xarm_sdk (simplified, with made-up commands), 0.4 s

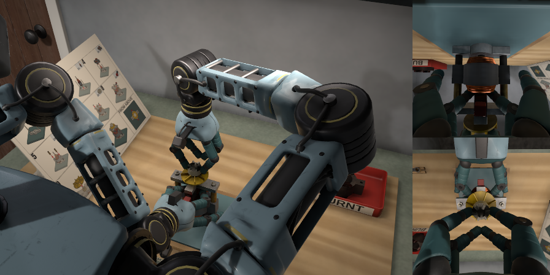R 474 -82 189, 0 1 -100, 5 100 1, 24, tips 18 -20 131, 19 20 131, -19 6 126, -19 -6 127. L 441 -80 100, 89 -5 -45, 6 100 0, 112, tips 18 71 129, 19 -70 129, -19 -18 131, -19 16 131. Base. Camera -116 -324 780, 72 27 -64, 34 -94 -1
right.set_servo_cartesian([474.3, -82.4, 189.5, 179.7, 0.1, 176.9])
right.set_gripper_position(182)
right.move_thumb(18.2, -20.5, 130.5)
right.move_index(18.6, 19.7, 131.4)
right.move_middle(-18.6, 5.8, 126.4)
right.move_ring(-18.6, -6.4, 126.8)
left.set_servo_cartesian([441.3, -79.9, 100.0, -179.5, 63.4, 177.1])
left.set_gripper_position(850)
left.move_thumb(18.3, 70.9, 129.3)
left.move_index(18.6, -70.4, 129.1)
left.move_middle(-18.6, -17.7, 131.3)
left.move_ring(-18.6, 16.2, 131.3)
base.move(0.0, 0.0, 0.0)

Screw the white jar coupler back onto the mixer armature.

right.set_servo_cartesian([474.4, -77.1, 188.9, 179.9, 0.1, 195.0])
right.set_gripper_position(199)
right.move_thumb(18.2, -23.0, 130.5)
right.move_index(18.6, 22.2, 131.4)
right.move_middle(-18.6, 8.0, 126.5)
right.move_ring(-18.6, -8.6, 126.9)
left.set_servo_cartesian([441.1, -79.4, 94.8, -179.9, 62.7, 176.8])
left.move_thumb(18.4, 71.1, 128.9)
left.move_index(18.6, -70.7, 129.0)
left.move_middle(-18.6, -0.1, 124.6)
left.move_ring(-18.6, -1.1, 124.5)
base.move(-0.2, -0.2, 0.0)
